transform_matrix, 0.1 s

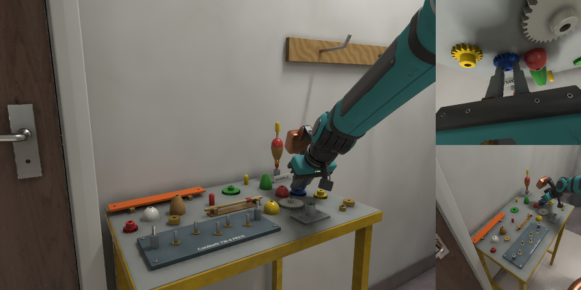R 716 110 25, 60 22 -77, -34 94 0, 17. Camera -78 287 289, 98 7 -17, 6 -100 -2
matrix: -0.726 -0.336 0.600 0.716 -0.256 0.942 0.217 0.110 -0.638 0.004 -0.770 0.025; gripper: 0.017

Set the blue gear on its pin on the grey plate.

matrix: -0.726 -0.336 0.600 0.717 -0.256 0.942 0.217 0.109 -0.638 0.004 -0.770 0.037; gripper: 0.000
